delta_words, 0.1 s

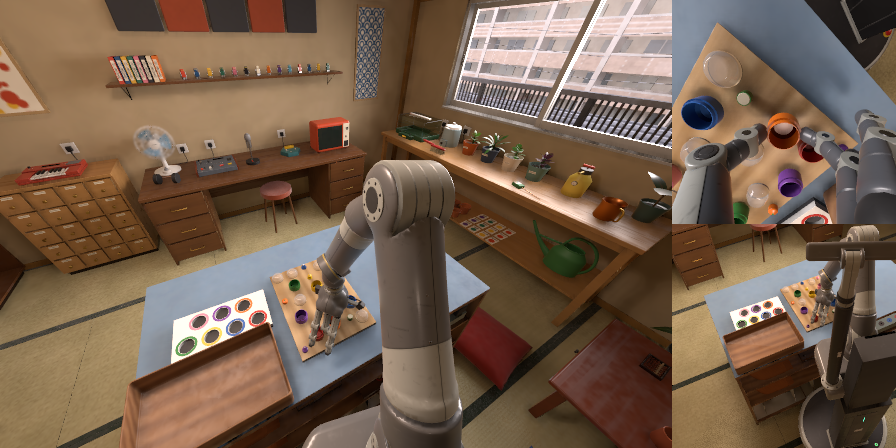R -9 788 466, -1 100 -2, -43 -3 -90, 42, tips 0 -34 176, 30 100 174, 0 31 178, -30 100 174. Base. Camera 854, 0 61 79, 100 0 0

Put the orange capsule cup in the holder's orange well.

R left 34 up 20 away 8 tipaway 0 close 14t500506499i500499501m500491498r500499501
